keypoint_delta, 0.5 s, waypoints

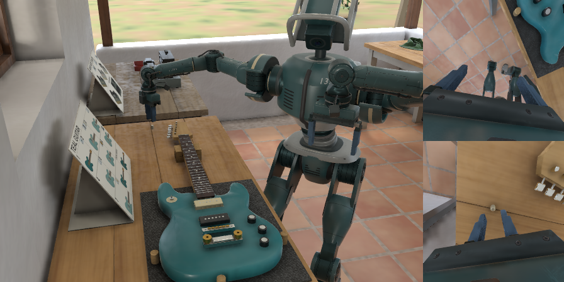R -287 689 1753, 0 100 -1, 63 -1 -78, 32. L 329 500 1041, 0 100 0, -84 0 55, 110. Base. Camera 745, -1 42 91, 100 2 0

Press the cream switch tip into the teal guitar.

R501540500 L500500500 B500500500
